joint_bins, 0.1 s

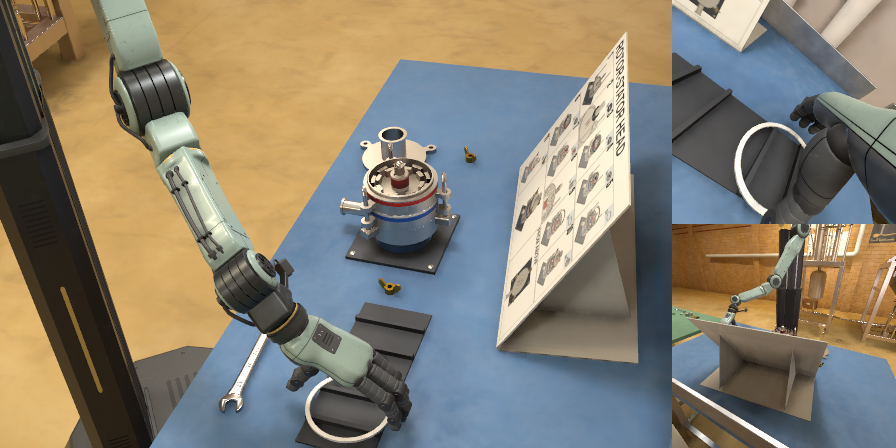R joints 81 24 48 34 -49 -61, 271 -567 30, 0 0 -100, 80 -60 0, 115, tips 20 -32 137, 27 142 138, 5 142 139, -16 140 137. Torso joints 840. Base. Camera 57 -1491 1110, 19 76 -62, 95 -31 -9

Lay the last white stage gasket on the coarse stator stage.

128 130 121 131 132 124 255 128 129 128 128 126 129 128 127 129 128 128 128 128 128 128 128
